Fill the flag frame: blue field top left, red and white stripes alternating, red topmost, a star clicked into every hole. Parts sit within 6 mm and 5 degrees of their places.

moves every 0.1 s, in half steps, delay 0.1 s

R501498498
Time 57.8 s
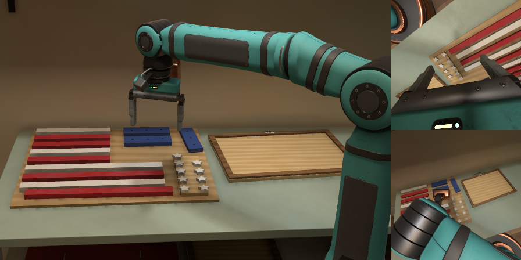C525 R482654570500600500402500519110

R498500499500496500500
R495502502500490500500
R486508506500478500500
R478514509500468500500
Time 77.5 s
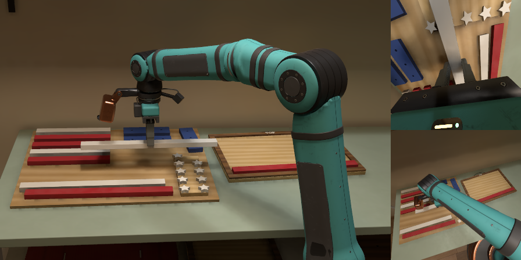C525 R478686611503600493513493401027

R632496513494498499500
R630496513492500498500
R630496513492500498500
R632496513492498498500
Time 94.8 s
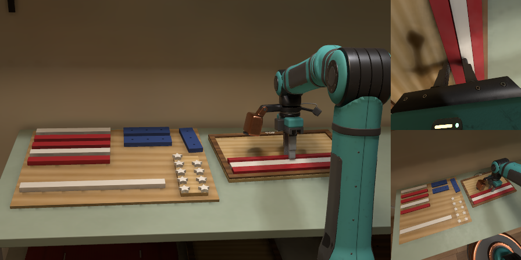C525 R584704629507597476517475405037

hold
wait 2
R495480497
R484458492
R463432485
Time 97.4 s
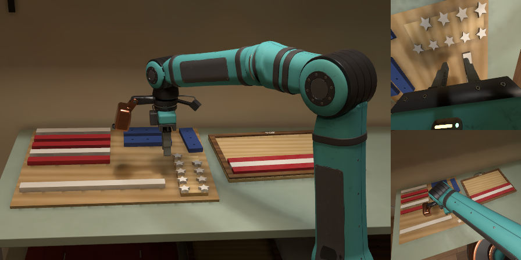C525 R485686596505600492513492401037

R374500456508502502500
R376502457508502502500
R376506457510502503500
R378516458
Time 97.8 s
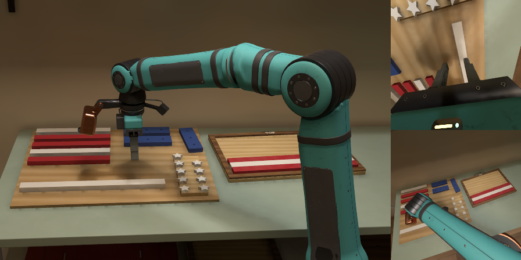C525 R463687589504600497512497401037

R382526458505502503500
R399544464
R419556470
R449556481
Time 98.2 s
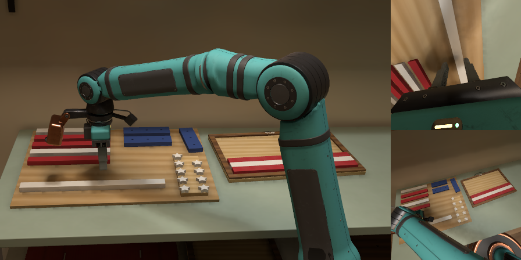C525 R443692583504600500511500401037

R474548489
R493528496
hold
hold
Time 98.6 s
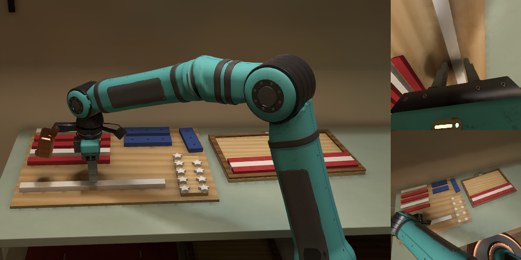C525 R438701581503600500511500401037

hold
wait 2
R501508498
R501518498
R501524498
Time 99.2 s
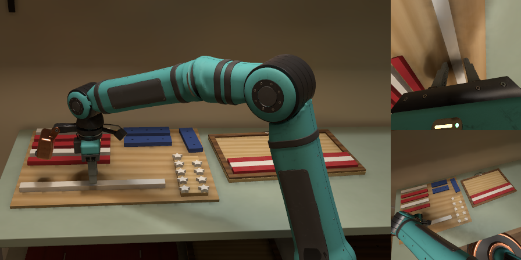C525 R438701581503600500511500401037

R501522498
hold
R501506498
hold
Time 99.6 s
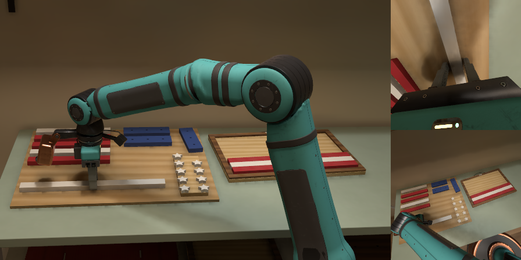C525 R438705581503600500511500401037

R501498498502500501485
hold
hold
hold
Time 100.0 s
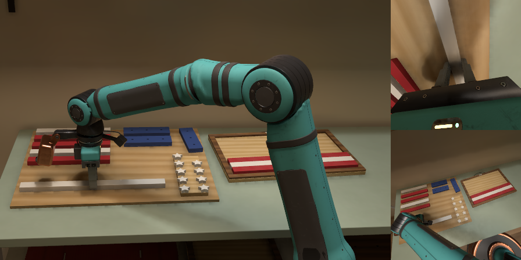C525 R438706581503600501511500401028

R501498498500500500492
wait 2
R505480498
R511458501
R529430508
R551416519
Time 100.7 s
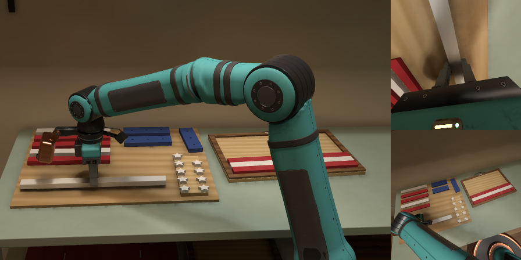C525 R439702581503600501511500401027

R577418530
R598430537498500499500
R613452542494498499500
R621470544492498498500
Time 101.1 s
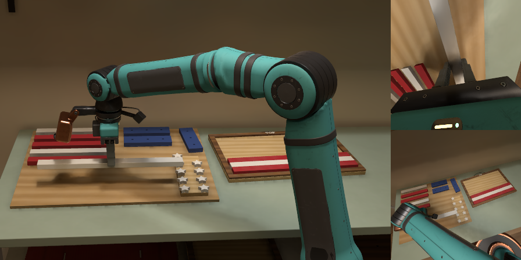C525 R453689587502600500511500401027

R625486546492498498500
R626494544492498498500
R627496547494498499500
R627496547494498499500
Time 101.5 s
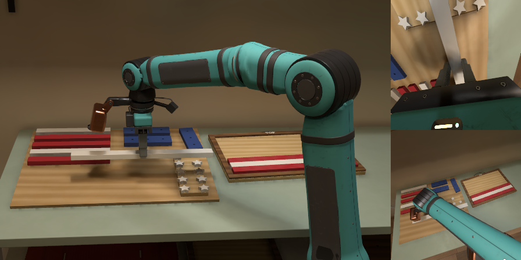C525 R474687595503600494513494401027

R627496547494498499500
R627496547494498499500
R627498547495500497500
R627498547495500497500
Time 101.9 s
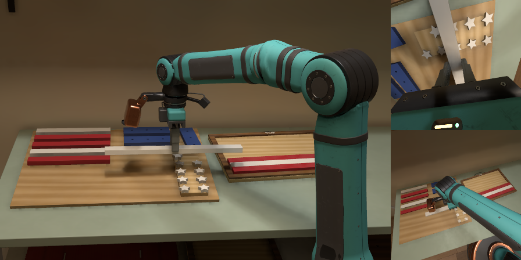C525 R496686603503600490514490402027

R625498546495498497500
R627496547494498499500
R627496547492498498500
R626498548
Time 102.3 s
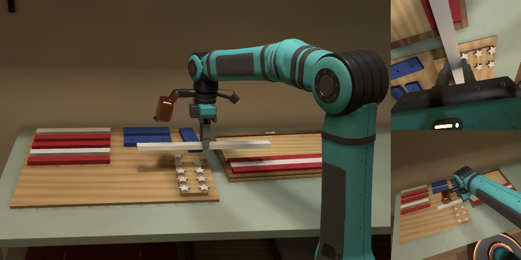C525 R518686612503599487515486402027

R626498548495498497500
R627498547495498497500
R627496547492498498500
R627498547492498498500
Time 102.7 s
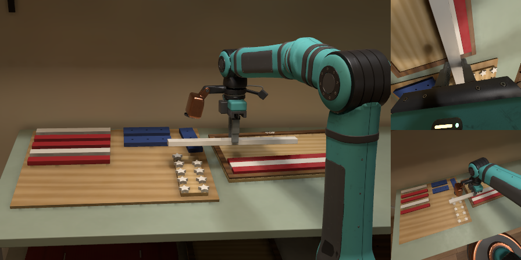C525 R540686620504598483516482403027

R626498548492498498500
R626502548492498498500
R626510548
R622522547495500497500
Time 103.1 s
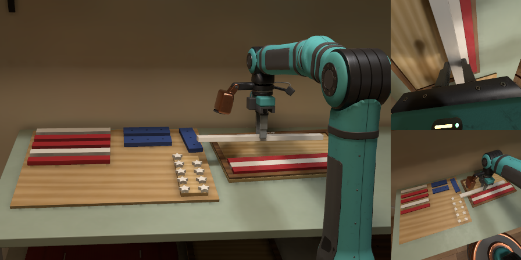C525 R562687629504597477517477404027

R605536540
R585548532
R554550521
R529544510
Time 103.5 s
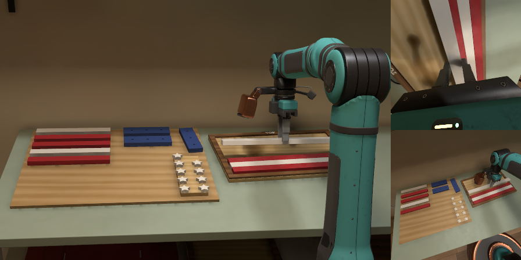C525 R580693636505597476517475405027

R512526504
R503510499
R501500498
hold
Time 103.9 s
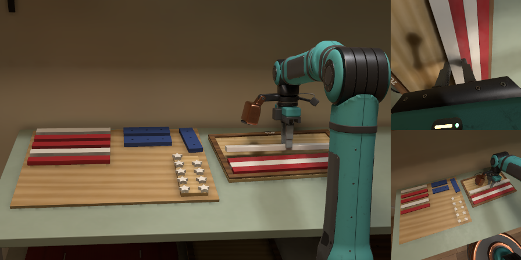C525 R582698637505597476517475405027

hold
R501506498
R499516497
R498520499
R500516500
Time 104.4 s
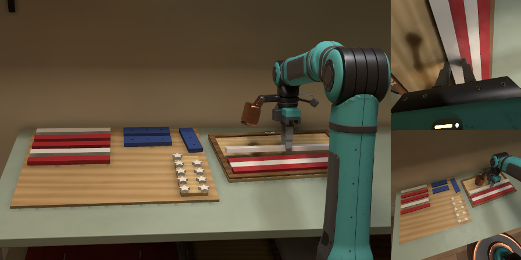C525 R582700637505597476517475405027

R504508500
R508502497
R506502496501498498500
R503504495502498496500
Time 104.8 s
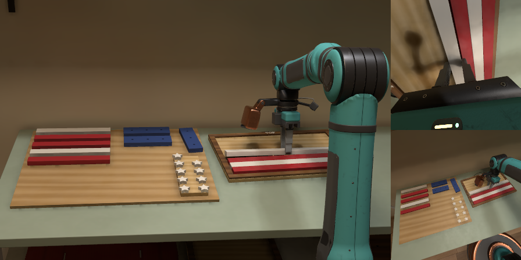C525 R583702637505597476517475405027

R500506496
R500504496
hold
R501500498500500500510
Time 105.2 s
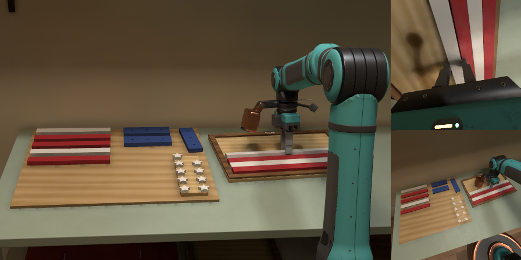C525 R583704636507597476517476405027

hold
hold
hold
hold
hold
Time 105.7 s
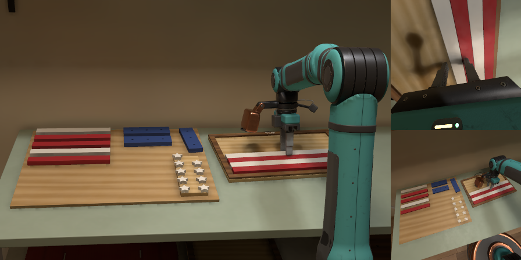C525 R583704636507597476517475405037

R493478496
R482458495
R459432493
R436420490
R408424487
